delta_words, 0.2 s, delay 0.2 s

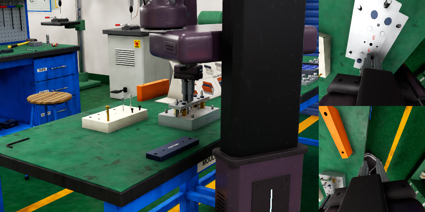R 491 308 1796, -1 100 0, 96 1 -27, 26. L 98 387 1638, -1 100 0, 90 1 -44, 10. Base. Camera 487, 0 25 97, 100 2 0

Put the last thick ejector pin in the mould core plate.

R right 0 L down 5 tipaway 0 close 10 B500500500
